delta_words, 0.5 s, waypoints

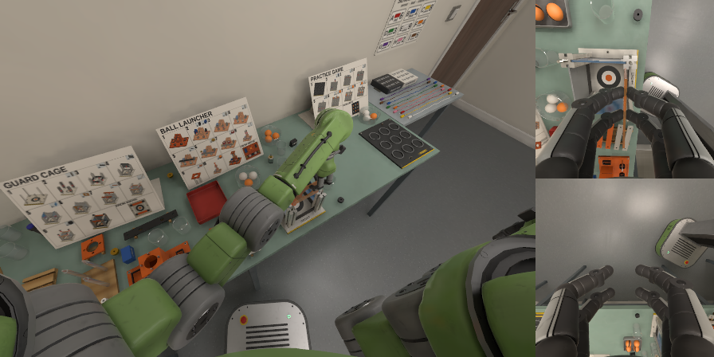R 596 534 162, 0 100 0, -85 0 -53, 29, tips 19 -23 146, 18 23 147, -18 23 147, -18 -23 147. L 162 595 408, 0 100 0, 51 0 -86, 0, tips 19 7 146, 18 -6 146, -18 -7 145, -18 7 146. Base. Camera 832, 0 81 58, 100 0 0

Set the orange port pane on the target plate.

R right 0 open 1t499499501m500500500r500500501 L right 6 down 4 near 10 tipaway 0 open 1t500477487i500533479m500530481r500468479 B500500500
